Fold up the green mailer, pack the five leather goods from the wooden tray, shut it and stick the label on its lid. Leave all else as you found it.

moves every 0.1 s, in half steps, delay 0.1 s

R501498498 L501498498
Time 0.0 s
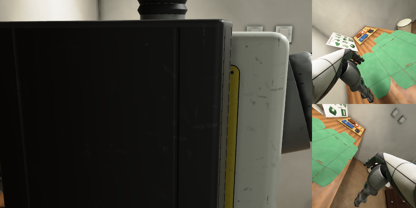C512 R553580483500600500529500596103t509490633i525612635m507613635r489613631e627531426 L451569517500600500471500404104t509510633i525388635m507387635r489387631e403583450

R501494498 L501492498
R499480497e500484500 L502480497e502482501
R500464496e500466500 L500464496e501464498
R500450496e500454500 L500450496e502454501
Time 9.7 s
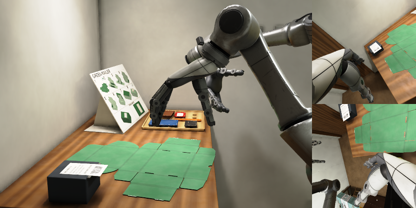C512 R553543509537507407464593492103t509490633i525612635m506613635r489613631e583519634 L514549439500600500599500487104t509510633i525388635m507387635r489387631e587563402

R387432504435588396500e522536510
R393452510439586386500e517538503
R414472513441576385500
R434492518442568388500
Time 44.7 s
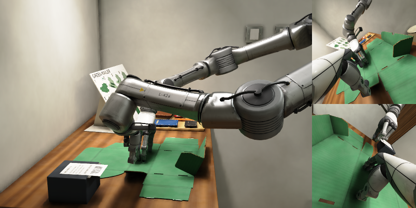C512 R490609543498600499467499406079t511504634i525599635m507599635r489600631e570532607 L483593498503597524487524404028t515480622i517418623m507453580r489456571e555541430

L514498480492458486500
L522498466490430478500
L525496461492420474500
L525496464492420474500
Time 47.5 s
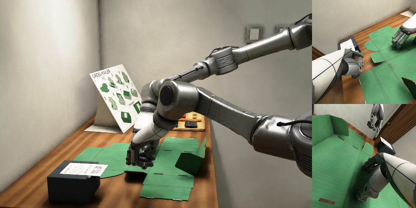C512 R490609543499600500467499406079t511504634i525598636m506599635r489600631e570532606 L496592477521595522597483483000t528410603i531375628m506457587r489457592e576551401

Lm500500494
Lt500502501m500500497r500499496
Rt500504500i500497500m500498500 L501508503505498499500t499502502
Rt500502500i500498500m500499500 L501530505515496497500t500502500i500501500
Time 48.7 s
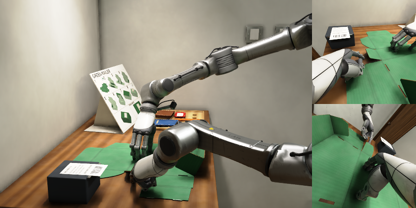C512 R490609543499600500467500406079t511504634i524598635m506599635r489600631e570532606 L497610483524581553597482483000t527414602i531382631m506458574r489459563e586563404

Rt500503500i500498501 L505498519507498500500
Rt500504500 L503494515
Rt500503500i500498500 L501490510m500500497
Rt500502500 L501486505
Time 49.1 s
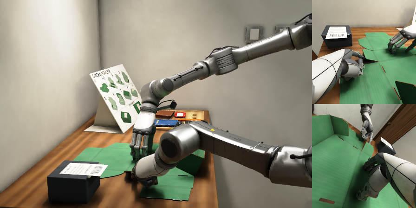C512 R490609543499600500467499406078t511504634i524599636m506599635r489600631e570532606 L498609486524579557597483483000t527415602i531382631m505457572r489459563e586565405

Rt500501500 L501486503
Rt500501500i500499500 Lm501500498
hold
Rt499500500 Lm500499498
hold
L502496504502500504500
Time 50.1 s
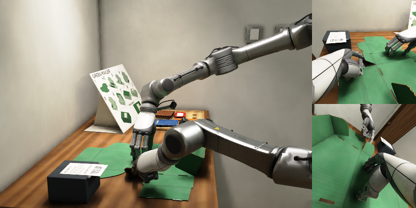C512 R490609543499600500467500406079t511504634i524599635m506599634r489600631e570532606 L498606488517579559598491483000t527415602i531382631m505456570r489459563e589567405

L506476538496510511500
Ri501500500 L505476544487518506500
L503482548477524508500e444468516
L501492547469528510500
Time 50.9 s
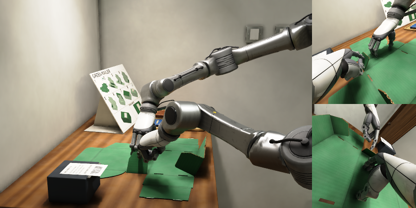C512 R490609543499600500467499406079t511503634i525599635m506599635r489600631e570533606 L499602503513595529590500457000t527415602i531381631m505456570r489459563e576562413

L504526525469508517500
L504524521476502514500
L505520515481500510500
L505516507487500506500
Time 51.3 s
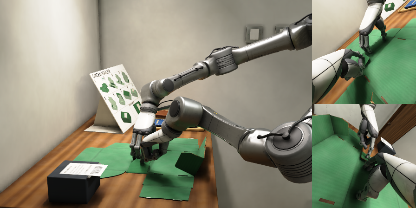C512 R490609543499600500467499406079t511503634i525599635m506599635r489600631e570533606 L499607508503600506587500450000t527415602i531381631m505456570r489459563e573563421

L502510504
hold
L502508501498500499500
hold
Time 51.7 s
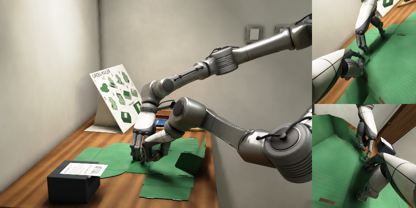C512 R490609543499600500467499406079t511503634i525599635m506599635r489600631e570533606 L500609509499600501587501450000t527415602i531381631m505456570r489459563e573564423

hold
L500496500
L500470496498496496500
L504442493498490496500
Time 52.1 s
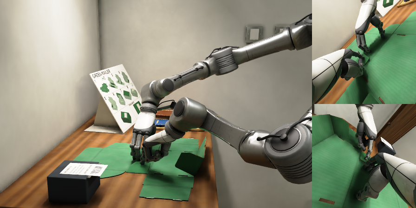C512 R490609543499600500467499406079t511503634i525599635m506599635r489600631e570533606 L500609509498600501587502451000t527415602i531381631m505456570r489459563e573564423

L511426493498480499500
L521420491500474500500
L539418492498470499500e489490503
L545428494498472499500
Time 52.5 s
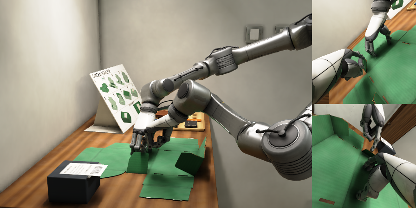C512 R490609543499600500467499406079t511503634i525599635m506599635r489600631e570533606 L502595507499600500593501462000t527415602i532381631m505456570r489459563e571562422

L529460498i499500500
L509488501499496497500
hold
hold
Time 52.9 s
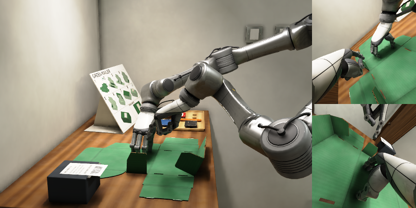C512 R490609543499600500467499406079t511504634i525599635m506599635r489600631e570533606 L508585506499600500597501474000t527415602i531381631m505456570r489459563e570561423

hold
hold
R524494502 L506498457495498497500
R541472501 L512496415490496494500
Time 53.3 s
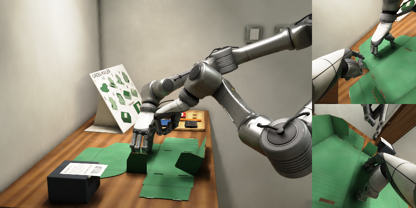C512 R490609543499600500467499406079t511503634i525599635m506599635r489600631e570533606 L508585506500600500597500474000t527415602i531381631m505456570r489459563e570561423

R561470494m501500500 L517494394486494492500
R579486488 L520492394486494492500
R579510490 L519498395486494492500e523472432
R564524493 L516506403486494492500
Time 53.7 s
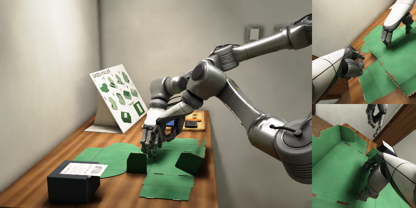C512 R501605542499600500467500406080t511503634i525599635m506599635r489600631e575530618 L511584485505600491597493478000t527415602i531381631m505456570r489459563e575558409

R537530496e510514506 L510506439490496494500
R513526498
R503518502 L501498498
Ri500501500m500501501
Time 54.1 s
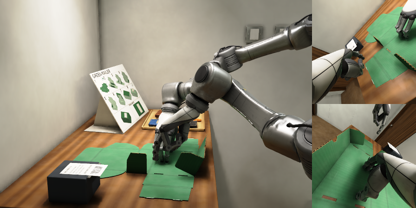C512 R510609541499600500467499406080t511502634i525598635m507598634r489600631e578532622 L514585472509599485598488482000t527415602i531381631m505456570r489459563e579554401

Rt500501500
Rm500502501
hold
Ri499502501m500502502
Rt500502501 Lt500502502
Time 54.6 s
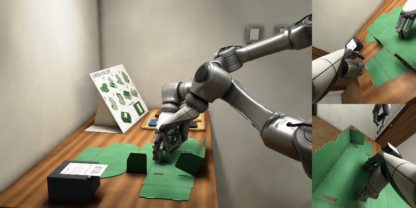C512 R510609541499600499467499406080t511502633i525598635m506598634r489600631e578533621 L514585472509598485598488482000t527415602i531381631m505456570r489459563e578554401

Rm500503502 Lt496515516i496502502m501500501r500500501
Lt489549533i491504503m501500502r500499503
Ri500499499 Lt484578530i488506503m501499506r500499505
Ri501499499m500504501 Lt487570515m500496508r500498506
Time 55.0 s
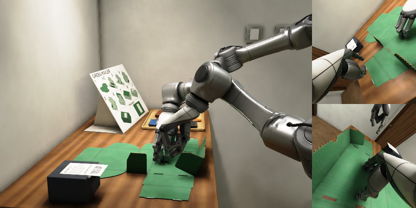C512 R510609541499600499467499406080t511502634i524600636m506598635r489600631e578533622 L514585472509598485598488482010t520446629i524383633m506456571r489459565e578554401

Lt493548498i495503501m500497507
Rt500503500 Lt497523495m500498505r500499503
Rm500505501
hold
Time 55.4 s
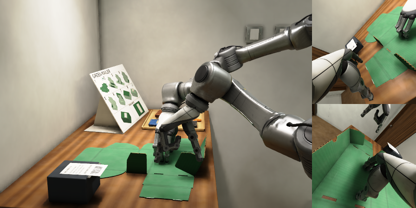C512 R510609541499600500467499406080t511502634i525599635m507598635r489600631e578533622 L514585472509598485598488482072t509508633i517388634m506453580r489457571e578554401

Lt500501500
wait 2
Rm500505502 L500502500500504500500t500498501i499503501
L496506500504524500500t501493501i500508501
L492510498509544501500t502490501i500511501
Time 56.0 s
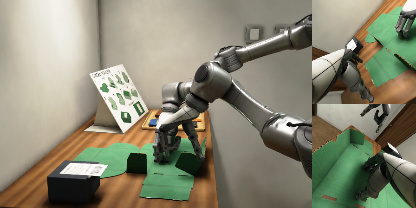C512 R510609541499600500467499406080t511503634i525599635m507599635r489600631e578533622 L514585472509598485597488480073t509510633i516388634m506453580r489457571e579554401

L489512496512552503500t502490500i500511500
L490512494512554503500t501494500i500509499
Rm499506501 L490514494513556501500i500510495
L489514496513556501500t501498499i500510493
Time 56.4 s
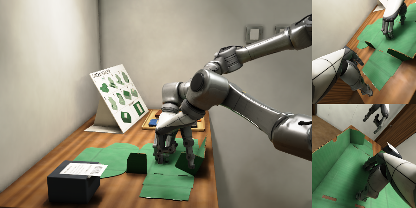C512 R510609541498600499467499406080t511503634i525599635m507598635r489600631e578533622 L511588471503599489584491447053t511498635i516403635m506453580r489457571e582549393

L488512497515556502500t501494499i500509490
L488512497515554502500t502491496i500504495
L489512496512554503500t502490493i500504496
L489512496512556503500t503490490
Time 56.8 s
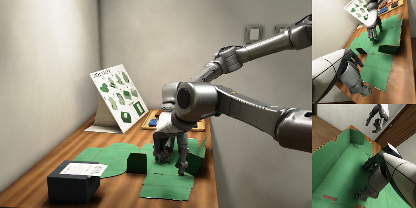C512 R510609541499600499467499406080t511503634i525599635m506599635r489600631e578533622 L509591471500600498555498417041t512492633i516416625m506453580r489457571e583542388

Rm500507501 L487512495513556501500t501491494i500503499
L486512496513554501500t500488500i501512496m500500497r500499498
Rm500507502 L488512497512556500500t500502500i500500499m501500500r500499500
L488518497512554500500t500502497i499496500m500500501r500500501
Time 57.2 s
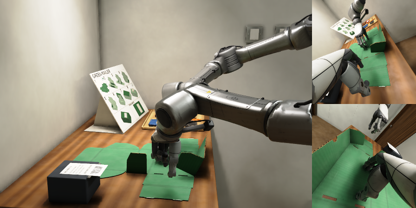C512 R510609541499600499467499406080t511503634i525599635m507599635r489600631e578533622 L506594470499600507517507402025t515479625i517422623m506453580r489457571e578538389

L490544497509540501500t500503497i499494502
L495572493504524500500
Rm499508501 L497576494
L499562497500502500500
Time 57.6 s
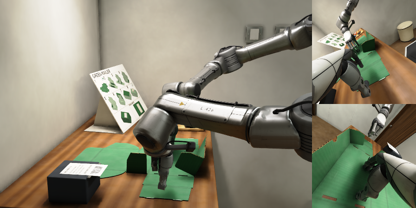C512 R510609541498600499467499406080t511503634i525599635m507599635r489600631e579533622 L504604469501599514487514402029t514481623i516418623m506453581r489457572e573543398

Rt500503500 L501536505
L502512513
L503504515
L504504516t500499500
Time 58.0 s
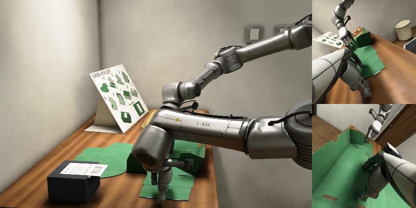C512 R510609541498600499467499406080t511503634i525599635m506599635r489600631e579533622 L504612469502599514486514402029t515481622i516419624m506453581r489457572e572547401

L504504514
L503504511
Rt500503501 L502502508t500499501
Rm499508501 L502502508
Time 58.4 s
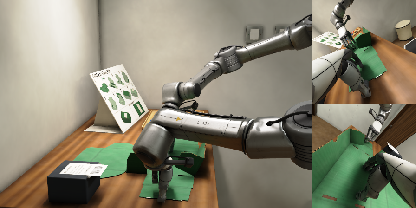C512 R510609541498600499467499406080t511503634i525599635m506599635r489600631e579533622 L505612472501599513486513402029t515481621i516419624m506453581r489457572e572547402

L501496505t500497501
L501492505
L500484504503500499500t501496501
Rt500502500 L500476504505500499500t501495500
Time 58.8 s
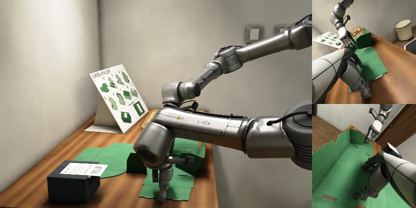C512 R510609541499600500467499406080t511503634i525599635m506599635r489600631e578532622 L505611472501599513486513402031t514483623i516419624m506453581r489457572e572547402

L500468507507500500500
Rm499509501 L503466511507500500500t501494499
L503466518505500499500t501493499
L503466523505500499500t501492499
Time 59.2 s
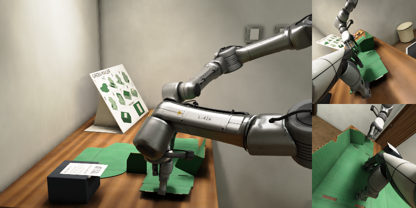C512 R510609541499600499467499406080t511503634i525599635m506599635r489600631e578533622 L505606473502599517487517402032t514484623i516419624m506453581r489457572e572546400

L506468526507502500500t502490498
L504472525507502500500t502489498
L502480508t502489498
Rm500510501 L499486486t502489499
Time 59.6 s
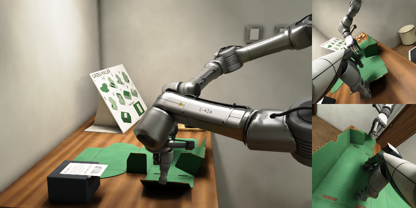C512 R510609541499600499467499406080t511503634i525599635m506599635r489600631e578533622 L505599477502598521486521403032t514484622i516419624m506453581r489457572e572544400

L494486466501500498500t501496500
L491484456t499504501
L495488469t499506501
hold
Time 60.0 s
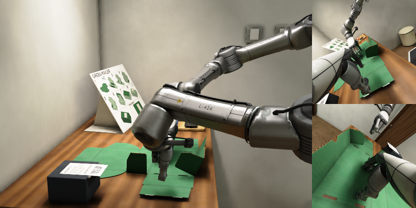C512 R510609541499600500467499406079t511503634i525599635m507600635r489600631e578532622 L504596471503598522486522403023t515475622i516419624m506453581r489457572e573542397

hold
Lt500501500
L503500499499494497500e500494496
Rm499509502 L510498487497466489500e523490467
